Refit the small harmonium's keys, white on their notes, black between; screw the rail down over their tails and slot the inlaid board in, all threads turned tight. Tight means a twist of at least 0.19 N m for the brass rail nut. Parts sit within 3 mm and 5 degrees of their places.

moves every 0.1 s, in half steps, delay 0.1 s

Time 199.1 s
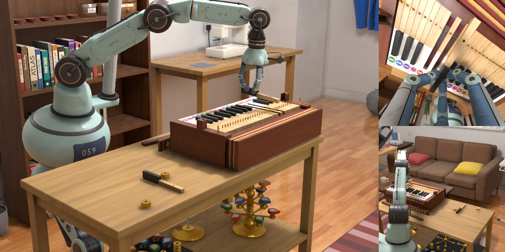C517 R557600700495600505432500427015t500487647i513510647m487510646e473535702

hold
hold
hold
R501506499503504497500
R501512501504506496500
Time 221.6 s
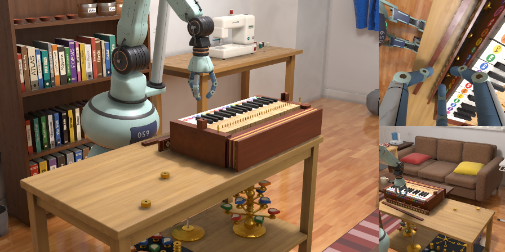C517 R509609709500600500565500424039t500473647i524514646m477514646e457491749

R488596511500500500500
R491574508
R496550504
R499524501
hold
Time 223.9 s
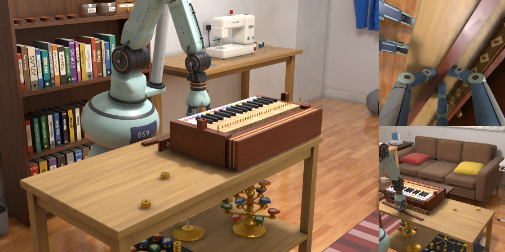C517 R507639712500600500565500424028t500478648i518512648m482512647e474499736

Rt500510495i495492497m505493497
Rt500511494i496491496m504492496
hold
hold
hold
R500482500
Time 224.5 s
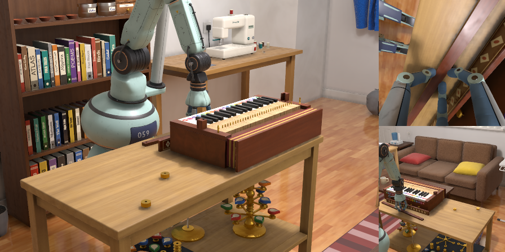C517 R507639712500600500565500424026t500478646i518511647m483511646e474499736

R500462500
R504432498
R508408494
R519394485
R534390474
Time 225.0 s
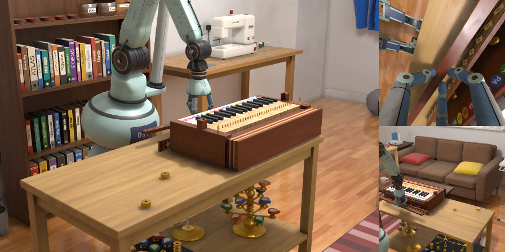C517 R508625711500600500565500424026t500478646i518511647m483511646e465494743

R554402460501498499500
R569420446501496499500
R583442437500494500500
R592464430500494500500
R598482426501496499500
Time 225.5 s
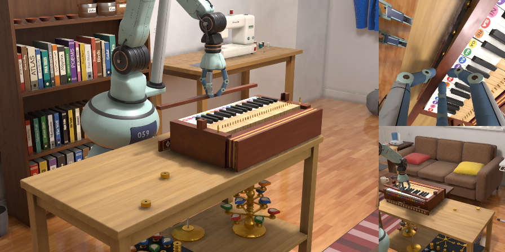C517 R526600698501600500568500427026t500478646i518511647m483511646e467495741

R599494425501496499500
R599498425500494497500
R596502425500494497500
R594504428500496497500
R585506434500496497500
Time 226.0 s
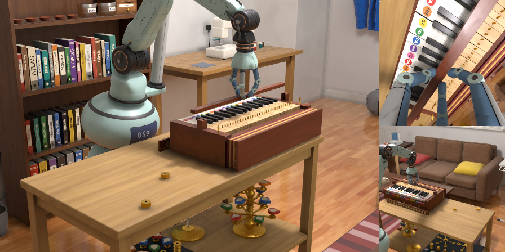C517 R549598679501600502571500430026t500478646i518511647m483511646e484508728

R564514452
R535520472499498499500
R515514489
R504504496
hold
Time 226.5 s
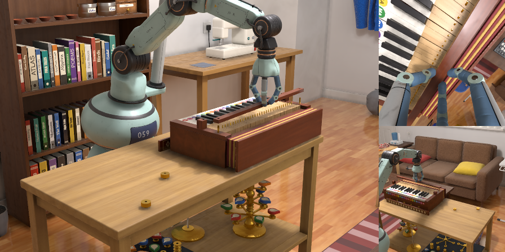C517 R563602668502600502573500432026t500478646i518511647m483511646e495522719

R500500500
hold
R503504503
R504506504500502500500
R503508503
R501508501
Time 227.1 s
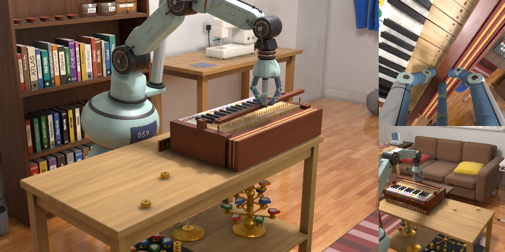C517 R564603668502600502572500431026t500478646i518511647m483511646e496522719

R500508500
R500506500
R499504499
R497502497
R501500499
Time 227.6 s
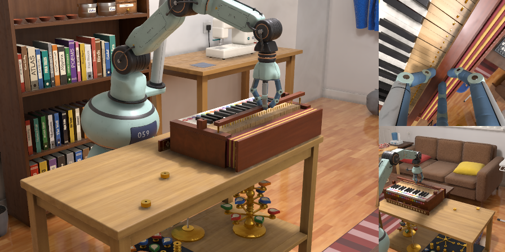C517 R564605668502600502572500431026t500478646i518511647m483511646e496523719

R506500500
R503500503
R500502506
R497502506
R497500503
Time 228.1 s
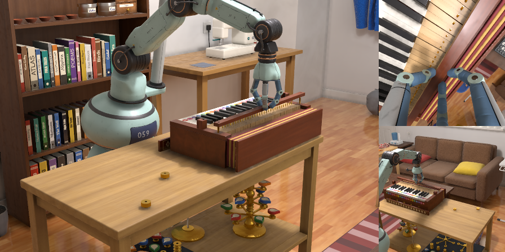C517 R564605668502600502572500431026t500478646i517511646m483511646e496523719

R499502501
R503506500499500501500
R504506498
R503504500499500501500
R501504501499500501500
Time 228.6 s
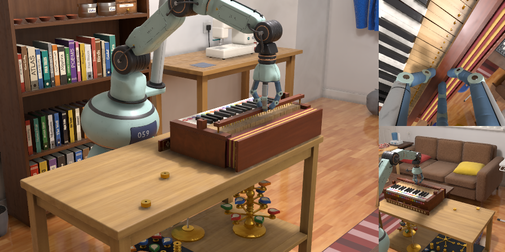C517 R564606668501600501572500431026t500478646i517511646m483511646e496523719

R499502504
R499500501
R500500500
hold
hold
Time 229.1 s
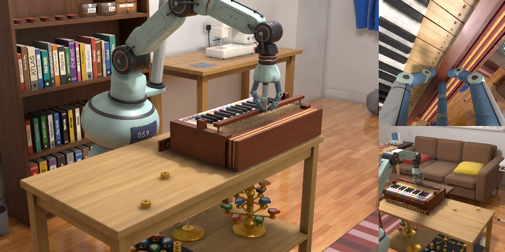C517 R564607669501600501572500431026t500478646i517511646m483511646e496523719

hold
R501504501
R503508500
R501510501
R499510501
R499510501
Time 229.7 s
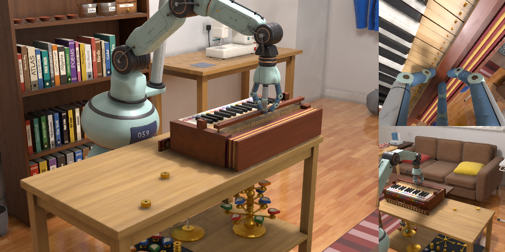C517 R564608669501600501572500431026t500478646i517511646m483511646e497524719

R501508501
hold
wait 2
Rt500501500i501500500m499500500
Rt500499500i499500500m501500500
Rt500498500i502501500m498501500
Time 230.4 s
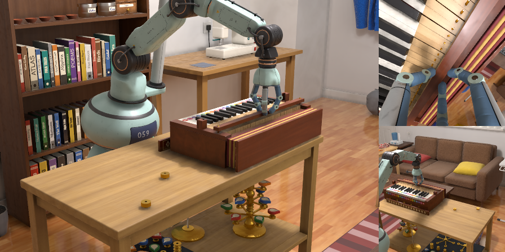C517 R564610669501600501572500431028t500477647i518511646m482511646e497524719

R500500500t500497500i504501500m497501500
Rt500495500i508503500m493503500
hold
Rm495502500
hold
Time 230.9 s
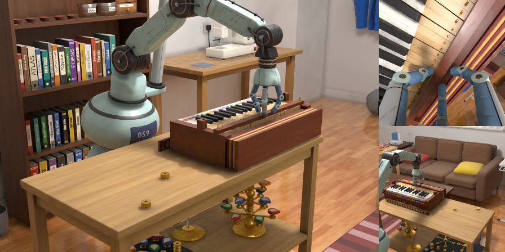C517 R564610669501600501572500431041t500471647i524514646m477514646e497524719

hold
hold
R500480500t500503499i497498499m502498499
R494460495500502500500t500507498i493496498m507496498
R467450474500508500500t500502500i498499500m502499500
R439452448500516500500t500505499i495497499m505497499
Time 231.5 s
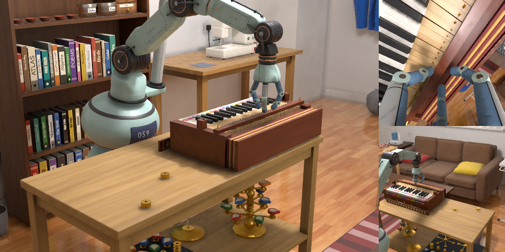C517 R564605668501600501572500431037t500474646i523513646m477513645e496523719

R417470431500522500500t500497501i503502501m497502501
R405488420500524500500
R402500418500524503500
R402500418500524503500m499501501
R403500419499524501500
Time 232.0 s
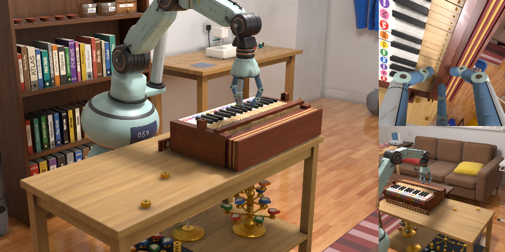C517 R542599650501600501557500418038t500473647i523513646m476514646e485518714

R400500419500526500500
R402502421500526500500
R403502419499524501500
R405508418499524501500
R405516420499524501500
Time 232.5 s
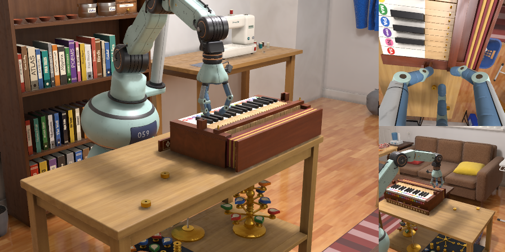C517 R514599628501600501537500407039t500472647i524514646m476514647e475520704

R406530422499524501500
R411544426499522501500
R421564432499520501500
R433584443499518501500
R451600459500512500500
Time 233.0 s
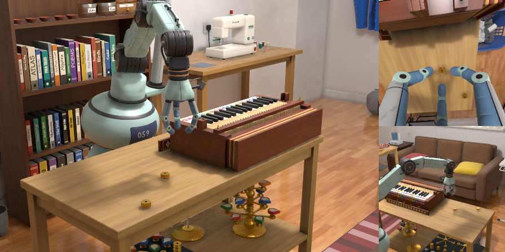C517 R490609608500600501516501401039t500472647i524514646m476514647e466532690

R469604475499508499500
R485582487497504500500
R496556496
R500528500
R500508500
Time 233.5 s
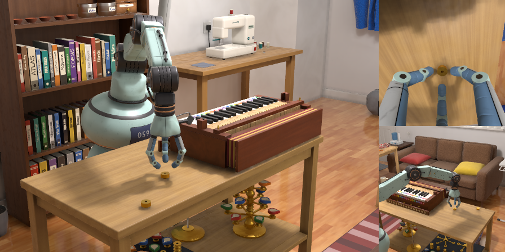C517 R482632602500600500509500400039t500472647i524514646m476514647e464544683

hold
hold
R499512499
R497522495
R498528496
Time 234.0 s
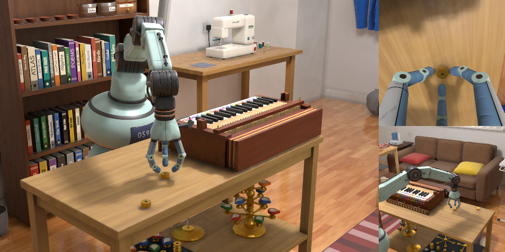C517 R482635602500600500509500400039t500472647i524514646m476514647e464545682

R499524499
R499516501
R500506500
hold
hold
Rt500505500i496498500m504497500
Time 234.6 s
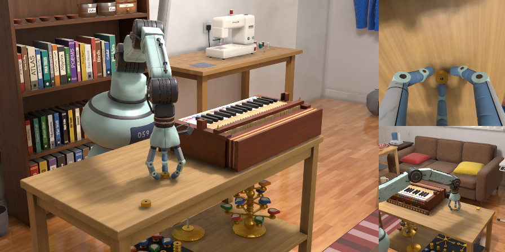C517 R481639601500600500509500400039t500472647i524514646m476514647e464547681

hold
Rt500505500i496498500m504497500
Rt500505500i496498500m505497500
Rt500505500i496498500m505498500
Rt500505500i496498500m505497500
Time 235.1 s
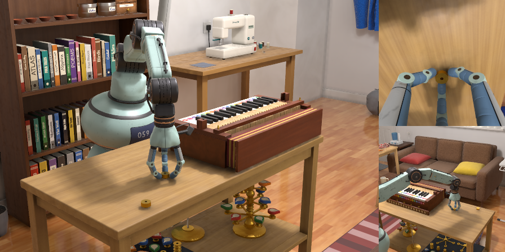C517 R481639601500600500509500400026t500480647i519511646m482510647e464547681

Rt500501500i496497500m501500500
Rt500504498i496497498m505497497
Rt500509495i489493494m512493493
Rt500514493i484491491m517490490
R500496500t500511495i488493493m513492493
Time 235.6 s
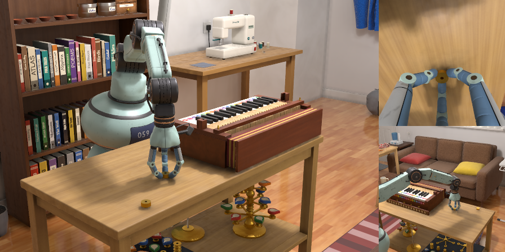C517 R481639601500600500509500400021t500482646i516510646m484510646e464547681

R500480500
R500458500
R504428504500496500500m512491494
R512400511500490500500
R526388525500474500500t500511495i488492494m513491493
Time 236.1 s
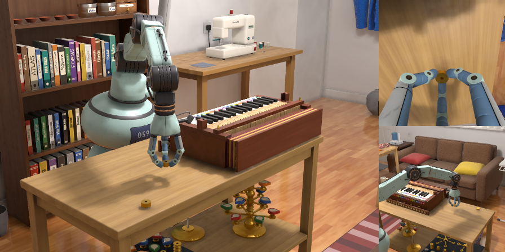C517 R483624602500600500513500401021t500482646i516510646m484509646e464540684

R542388540500458500500t500513494i486491492m515490491
R560402556500442500500t500514493i484490491m517489490
R572422567501430501500t500515493m518488490
R582440576501420501500
R588456581503414500500
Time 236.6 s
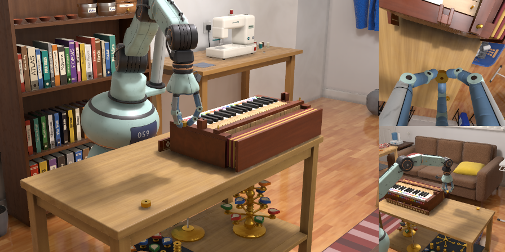C517 R497601615500600499558500419020t500482646i516510646m485509646e468526695

R590468586503410500500
R593478588501408499500
R596488588501406499500
R596494588500406500500
R596498588500408500500
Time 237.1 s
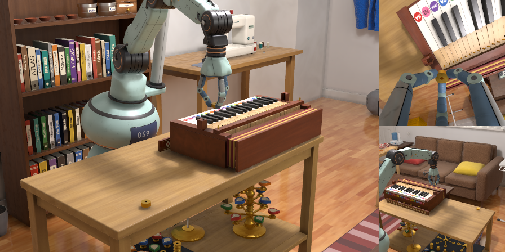C517 R522595639500600500600500491020t500482646i516510646m485509646e476515710

R596500591501406499500
R594500590503406500500
R594500587501406501500
R596500588501406499500
R594500590501406499500
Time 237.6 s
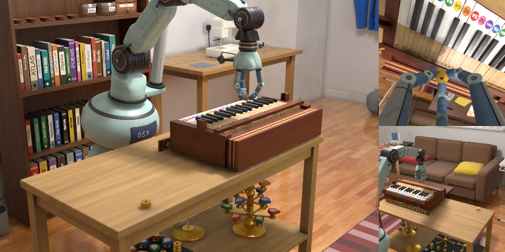C517 R549595663499600500569501572020t500482646i516510646m485509646e486514720

R593500588501406499500
R596500588501406499500
R596500588501406499500
R594500587500408500500
R593500588500408500500
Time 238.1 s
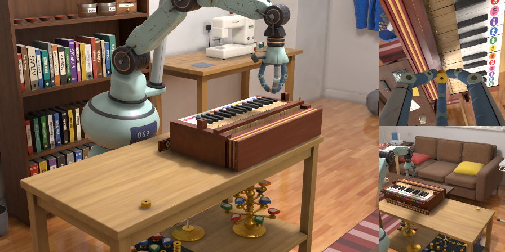C517 R575595687500600500488500599020t500482646i516510646m485509646e498519727

R594500590501406499500i484489491m517488489
R594502587501408499500
R587506580501416499500
R560514556501440499500
R536520532501464499500
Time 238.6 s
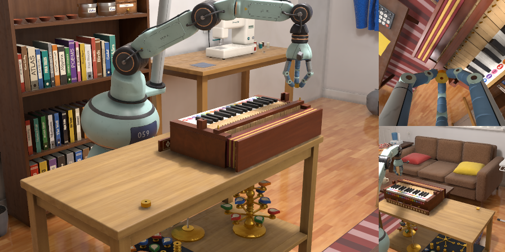C517 R599595709500600500419500559020t500482646i516509646m485509646e516536736

R515514513501484499500
hold
R500500500500500500500
hold
hold
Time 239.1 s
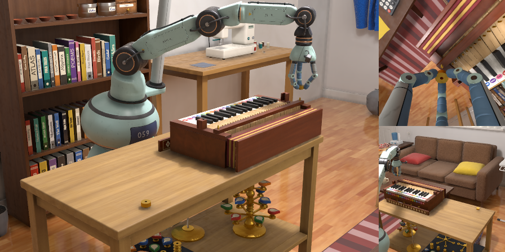C517 R603598712500600500413500549020t500482646i516509646m485509646e520542737

R500514500m516487490
R500526500
R500530500
R500524500
R500516500
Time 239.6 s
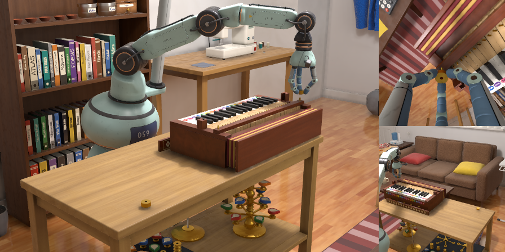C517 R603603712500600500413500550020t500482646i516509646m485508646e519542737

R500510500
R500508500
R500506500
R501504499
hold
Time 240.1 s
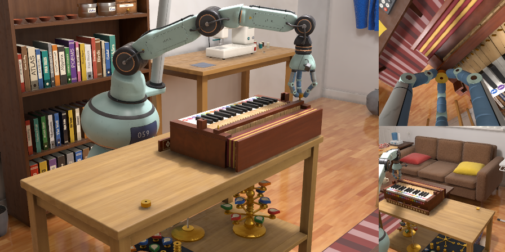C517 R603606712500600500413500550020t500482646i516509646m485508646e519542737

R501502501
R500504503
R499504501i485489491
R497504500
R499504499
